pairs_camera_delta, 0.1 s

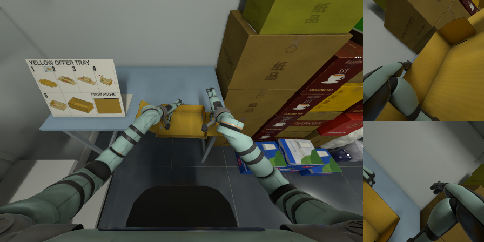R 133 -78 588, -6 -3 100, -8 -100 -3, 81, tips 12 -31 89, 18 110 90, 4 110 91. L -33 -45 702, 21 31 93, -56 82 -14, 81, tips 13 31 88, 18 -106 93, 3 -111 91. Base. Head 0 49. Camera 1371, 0 -57 -82

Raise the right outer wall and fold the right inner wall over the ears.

R: position x=+42 y=+24 z=-15 rotation rx=+0.0 ry=-0.3 rz=-0.4 thumb thumb_x=+0 thumb_y=+0 thumb_z=+0 index index_x=+0 index_y=+0 index_z=+0 middle middle_x=+0 middle_y=+0 middle_z=+0 | L: position x=+0 y=+4 z=+7 rotation rx=+0.6 ry=+0.2 rz=-0.1 thumb thumb_x=+0 thumb_y=+0 thumb_z=+1 index index_x=+1 index_y=+1 index_z=+1 middle middle_x=+0 middle_y=+0 middle_z=+0 | base forward=+0 left=+0 turn_left=+0.0
